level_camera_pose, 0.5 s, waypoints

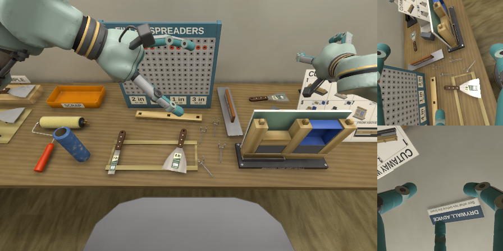R 393 299 503, 25 36 90, -52 -73 43, 75, tips 0 -45 146, 39 23 146, -39 23 146. L -39 251 322, 71 67 22, 20 10 -97, 142, tips 0 82 147, 71 -41 147, -71 -41 147. Base. Head 0 51. Camera 691, 0 79 62, 100 0 0
R598575376525536590448427543075t500500500i500500500m500500500 L490563330571567522520510403142t500500500i500500500m500500500 B500500500 E500500

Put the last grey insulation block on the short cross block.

R596609392520582554448463577075
